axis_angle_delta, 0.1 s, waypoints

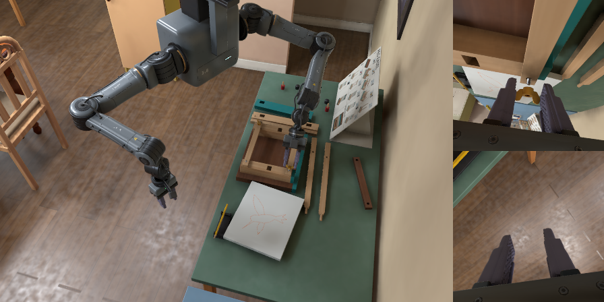R 334 -501 172, 5 3 -100, 2 -100 -3, 42. L 524 5 117, 32 -56 -77, 87 50 -1, 34. Base. Camera 1145 -923 1464, -49 44 -75, 69 72 -2

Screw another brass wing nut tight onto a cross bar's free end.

right position: 0.0 0.0 0.1
left position: 0.0 0.0 -0.8; rotation: -0.03 -1.00 -0.07 0.5; gripper: 0.0
base: 0.0 0.0 0.0
